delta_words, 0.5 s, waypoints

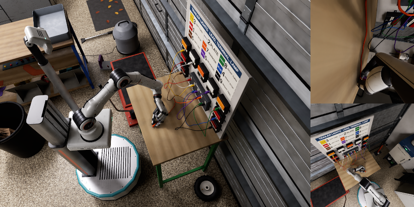R -88 1549 789, -52 50 -69, 80 0 -60, 0, tips 21 55 176, 22 83 179, 9 62 91, -14 59 81, -31 59 73. Base. Camera 1564, -5 85 53, 100 5 0

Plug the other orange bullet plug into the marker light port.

R up 70 tipaway 3 ccw 5t502509497i502487496m500502497r499503498l501500500 B500501500
